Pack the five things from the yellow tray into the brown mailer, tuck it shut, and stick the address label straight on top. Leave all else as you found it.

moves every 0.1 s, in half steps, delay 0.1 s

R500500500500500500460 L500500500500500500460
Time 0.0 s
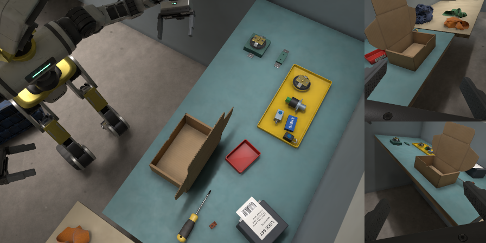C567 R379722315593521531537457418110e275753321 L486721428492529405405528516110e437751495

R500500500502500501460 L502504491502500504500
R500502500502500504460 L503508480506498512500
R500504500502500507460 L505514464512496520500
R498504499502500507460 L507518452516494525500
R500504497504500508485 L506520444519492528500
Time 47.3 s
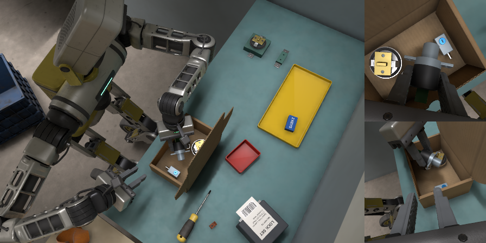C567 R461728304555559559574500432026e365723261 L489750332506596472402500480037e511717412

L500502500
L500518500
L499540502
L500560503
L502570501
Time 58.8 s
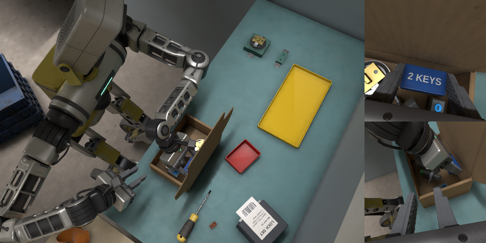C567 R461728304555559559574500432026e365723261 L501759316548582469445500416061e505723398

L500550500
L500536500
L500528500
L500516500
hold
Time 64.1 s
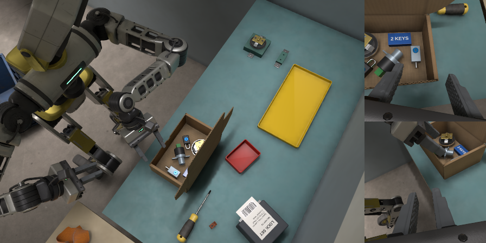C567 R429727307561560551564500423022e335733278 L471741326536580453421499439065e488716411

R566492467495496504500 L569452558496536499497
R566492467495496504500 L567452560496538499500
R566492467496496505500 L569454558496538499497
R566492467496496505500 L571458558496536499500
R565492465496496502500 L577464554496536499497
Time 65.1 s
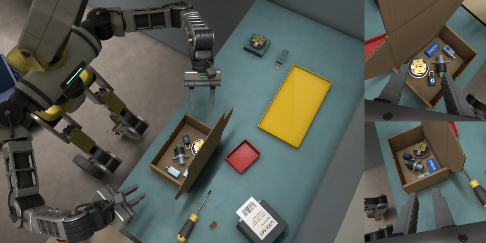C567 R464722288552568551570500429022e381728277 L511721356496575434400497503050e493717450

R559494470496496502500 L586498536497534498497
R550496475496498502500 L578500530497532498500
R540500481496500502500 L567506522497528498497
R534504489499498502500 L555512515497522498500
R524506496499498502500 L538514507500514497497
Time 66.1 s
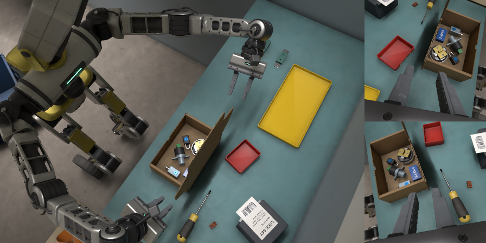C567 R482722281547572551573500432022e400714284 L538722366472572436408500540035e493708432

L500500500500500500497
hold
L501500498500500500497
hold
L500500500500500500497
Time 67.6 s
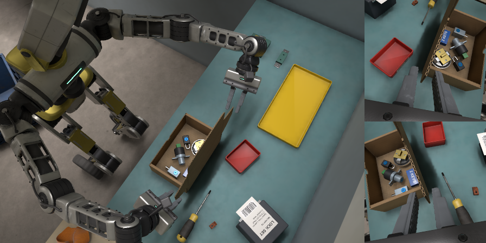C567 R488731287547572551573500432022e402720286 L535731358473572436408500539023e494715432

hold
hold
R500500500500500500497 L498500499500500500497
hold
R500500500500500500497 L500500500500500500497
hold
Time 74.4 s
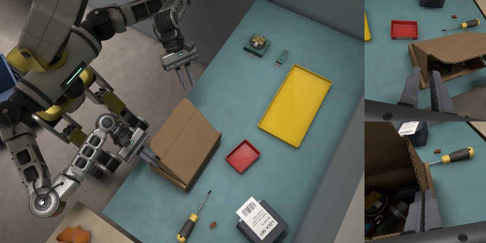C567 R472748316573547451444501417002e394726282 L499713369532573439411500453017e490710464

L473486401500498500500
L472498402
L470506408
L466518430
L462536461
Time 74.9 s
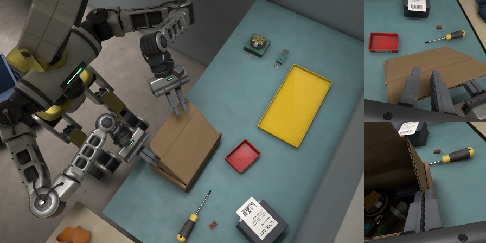C567 R472748316574547451444501417002e394726282 L492710344532573440412500452017e493704437

L458546492
L455546516
L463546522500500500500
L476544514e501514511
L487542507e503516512
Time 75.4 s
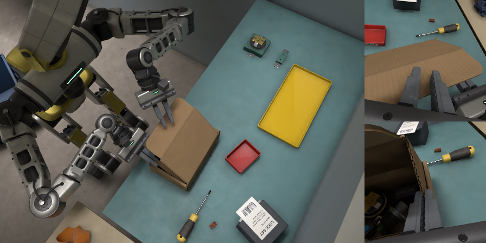C567 R472749317574548452445502417003e394726282 L482720342533572440412500452016e494708434

L492542507e501516508
L499548504
L507554498
L515554494
L521548489
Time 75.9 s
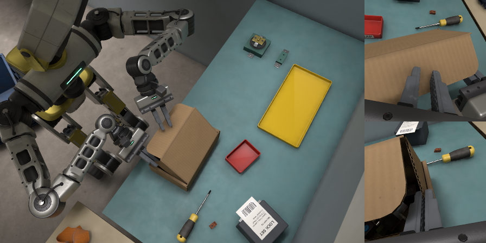C567 R472748317574548452445502417003e394726282 L480731342533572439412500452017e494713437

L517534491
L511520496
L499506504
L487488510
L483472512
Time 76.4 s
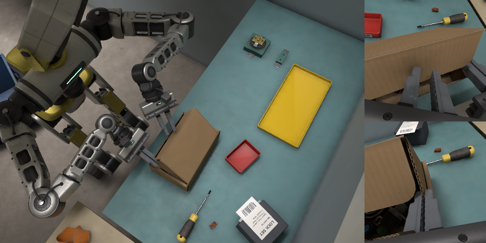C567 R472748316574548452445502417003e393726282 L483736341533572439412500452016e494716437

L486462512
L491470508
R500502500 L498484503
hold
hold
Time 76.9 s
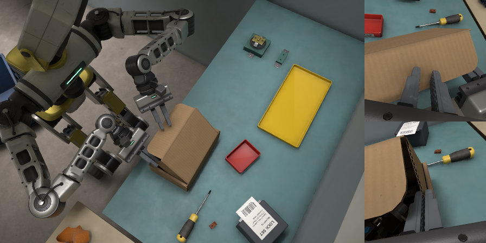C567 R472748316574547452445502417003e394726282 L480729343533573440412500452016e494712436

hold
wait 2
L501502498
hold
hold
R500502500500502500540
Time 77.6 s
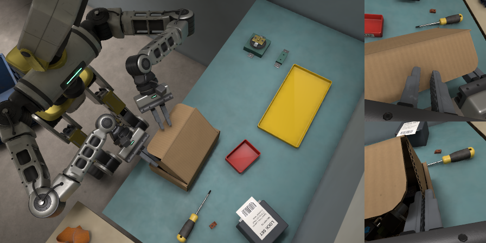C567 R472748316574547452445502417003e394726282 L480729343533573440412500452016e494712436

R500502500500502500540
R500502500499500502540
R500498500500500500512
hold
R496498502500496503500
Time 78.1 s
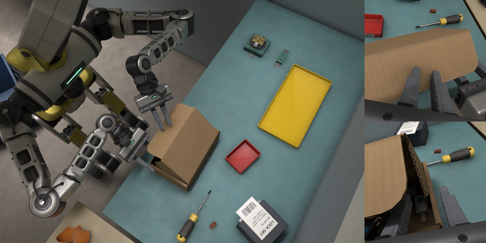C567 R472748317574547452444501417043e394726282 L480729343533573440412500452017e494712436

R488498506503490510500
R480496510506484515500
R474494510508478519500
R472494504508472519500
R472494491507470518500 L500502500
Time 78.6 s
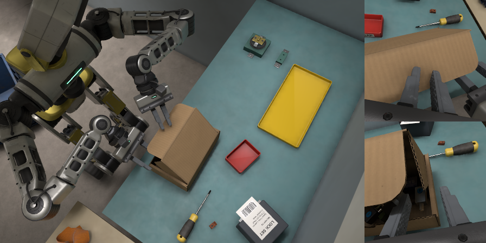C567 R468747318573556462454500411044e389724279 L480729343533573440412500452017e494712436

R474496478505468516500 L500504500
R476496472505466514500
R481494462503464512500 L500504500
R489492456503464512500 L499504502
R511486443501468511500 L499504502
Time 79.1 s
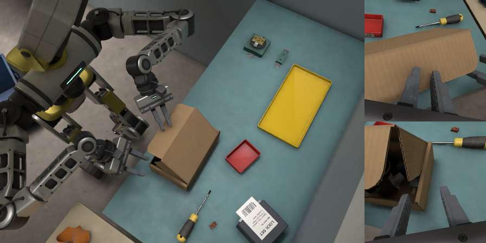C567 R462746312572568487483499401044e368719273 L480729343533573440412500452017e494712436

R538484428500474510500 L499504502
R560484425499478507500
R575488436499478507500e552490505 L500504500
R587496459498478509500e580488511
R598504485497480508500 L500504500
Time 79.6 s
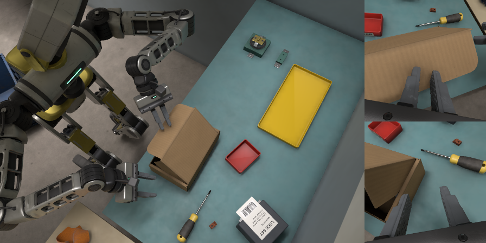C567 R473742295567574505508500400044e368717273 L479730343533573440412500452017e494713437

R601512510497480508500
R602516526497480508500 L499502502
R601518533497482508500
R601518536497482508500 L499504502
R596522539497484508500
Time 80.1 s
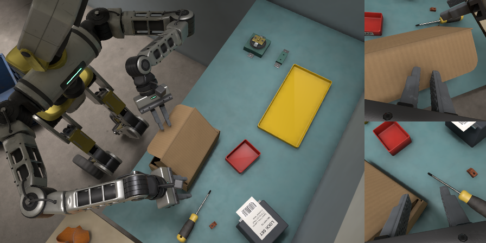C567 R499744297560579516526500403044e396715282 L479731343533573440412500452016e494713437

R590530544498486506500 L499504502
R571540555498488503500
R549554571498494503500 L499504502
R526556571 L501510498
R505542559 L505524496
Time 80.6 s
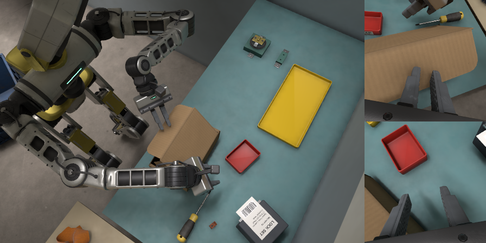C567 R520753310553582522537500407044e419716303 L479731344533573440412500452017e494713437

R495524539 L509534495
L509538495
R498504506500498500500 L512536491
R500502503 L516538489
L512544491
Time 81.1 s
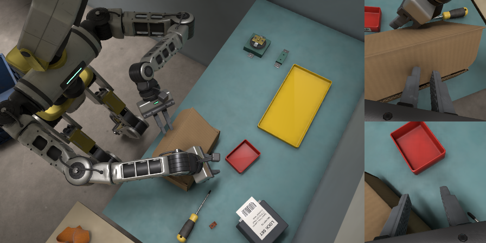C567 R520759319553582521537500407044e419719303 L481739343533573440412500452017e494718438

L501552498
L493556502e498522509
L489560507
L494548505
L499524502
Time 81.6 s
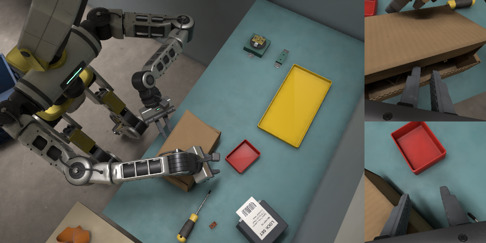C567 R520759319553582521537500407044e419719303 L480751343533573440412500452016e493724440

hold
hold
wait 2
R501502498
R502502497
hold
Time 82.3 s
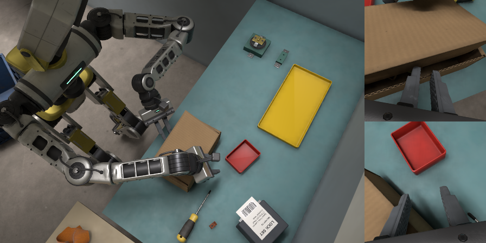C567 R521759319553582521537500407044e419719303 L479754343533573440412500452016e493726440

hold
hold
L485500509
R501498498 L470492519500498500500
R502484497497500500500 L474458518500494500500
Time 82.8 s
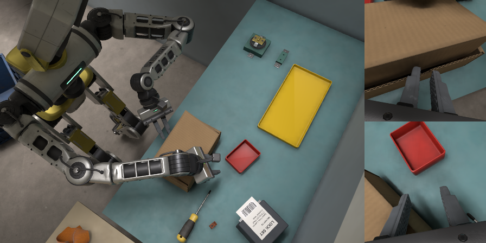C567 R521760319553582521537500407044e420720304 L477754345533573440412500452016e493726440

R503468492490502500500 L489424507500490500500
R504460485479502501500 L508416499502488501500
R502464478469502504500 L529430495502488501500
R496476466465502503500 L558462487502488501500
R492490455463502502500 L579498480502488501500e501494506
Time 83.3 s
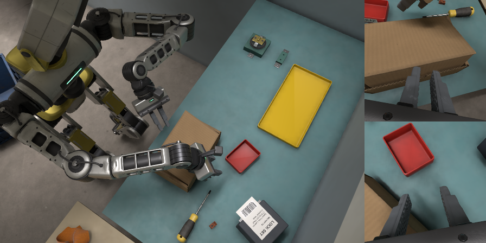C567 R521751315552585506536484408044e421713306 L479737346538574444417500444017e494717436

R491500450463502502500 L571530484500488500500
R490504451465502503500 L546548493500492500500
R488502453465502503500 L517556501500496500500
R490498451465502503500 L499554504
R490490451463502502500 L491554505
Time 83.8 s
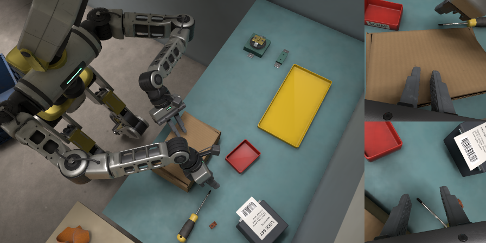C567 R519751302550583476536455418044e420709304 L492747343542574447422500438017e494720438

R490486451463502502500 L492548504
R490486451465502503500 L496536502
R491488453465502503500 L499522502
R490490454465502503500 L500510500
R492496455466502504500 L502506501
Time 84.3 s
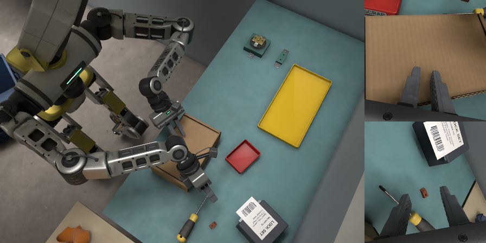C567 R516748289548572449536431437044e419705303 L491755344542574447422500438017e493726439

R493504467473502502500 L504490508
R496508482482500501500 L509472515
R498506493490500500500 L512454520
R500502497 L512452520
L507470513
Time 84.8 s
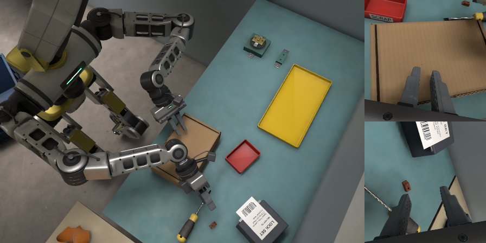C567 R514748283547562436536421450044e419705303 L492749347541574447422500438017e494723442

hold
hold
hold
B505500504
B517500514
B532501526
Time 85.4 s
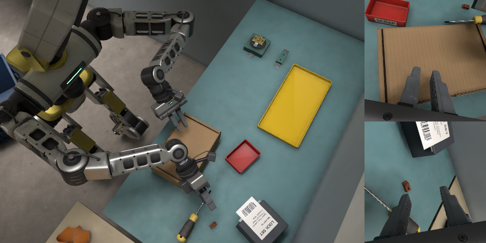C567 R515748283547562437536421450044e420705303 L494746348542574448422500438017e494721443

B540501532
R504502501 B536501529
L500498500 B522500519
R494496501
hold
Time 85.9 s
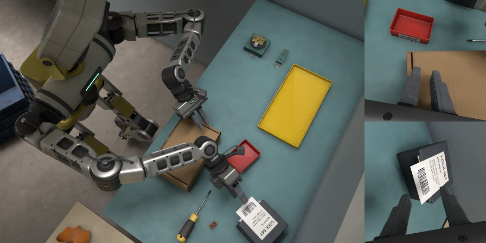C567 R541749288552562441541421454044e443705299 L513747351546574452428500431017e504721446

hold
hold
hold
hold
R507514491
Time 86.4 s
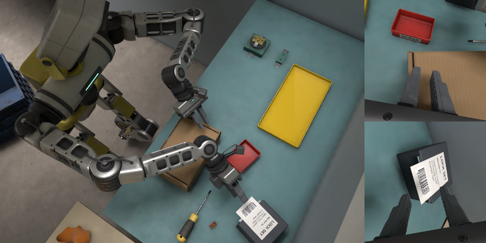C567 R540748288553562441541421454044e442705299 L512746351546574452428500431017e503721446

R516526482
R522532474499502502500
R526524472
R525514474
R520504478
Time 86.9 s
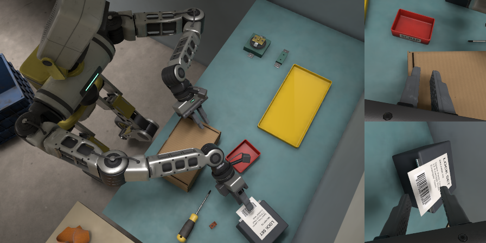C567 R545754282552562441541421454044e445710303 L512746351546574452428500430017e503721446

R511502489
hold
R502500497
hold
R502500497500500497460 L500500500500500500512
R502498497500500497460
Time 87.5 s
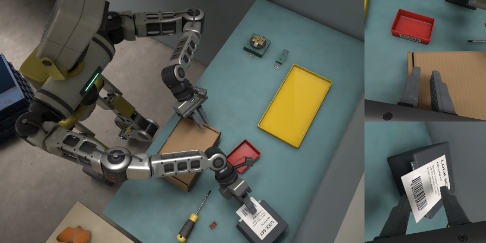C567 R547755280551562441541422454045e447712306 L512746351546574452428500431017e503721446

R503496490498500499475
hold
R500506503 L501500498500502500500
R503490500 L501500498500508500500
R506468495 L500498497500518500500
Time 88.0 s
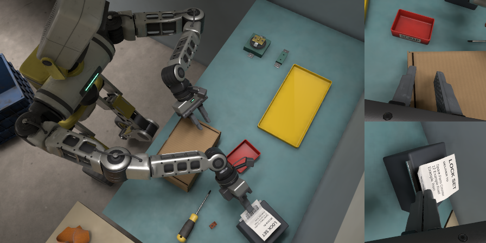C567 R547753279552561440540421454000e447712306 L512746351546574451428500431029e503721446

R508444493 L499496494500528500500
R504434498 L499496494500534500500
R491432511 L499496494500536500500
R475432529 L498496493500538500500
R457442545500498500500 L498494493500538500500
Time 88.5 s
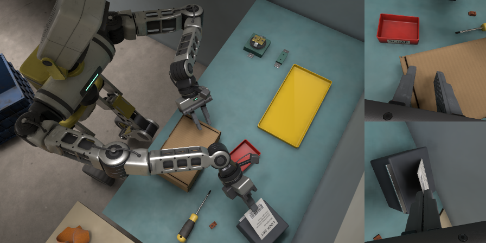C567 R548740279552562441541421454000e447706308 L512745349533574441413500451029e502722451

R445460558500496500500 L496494495500538500500
R433480567500492500500 L496494495500538500500
R427496575500488500500 L496494495500538500500
R424506575500486500500 L498496496500538500500
R424508575502486501500 L497496498500540500500
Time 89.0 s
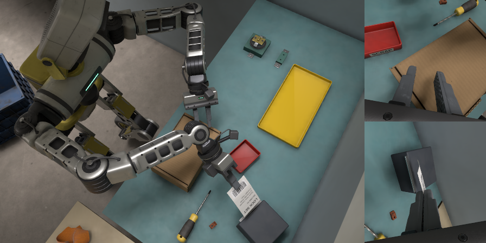C567 R532730295556561444543421457000e437694294 L511743348510574434401500485029e502722454

R424508578502488501500 L497496498500540500500
R424508578502488501500 L495496496501538498500
R424508578502486501500 L497496498501538498500
R424508575500486503500 L497494498500538500500
R426508576499486502500 L498494499500538500500
